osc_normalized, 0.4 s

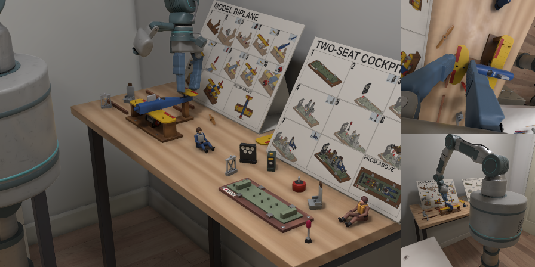R 598 -81 99, -23 -16 -96, -95 27 18, 28. Base. Camera -704 -1334 726, 68 62 -39, 66 -75 -4

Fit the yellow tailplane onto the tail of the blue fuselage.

[0.000, 0.001, -0.038, 0.000, 0.000, 0.000, 0.51, 0.000, 0.000, 0.000]
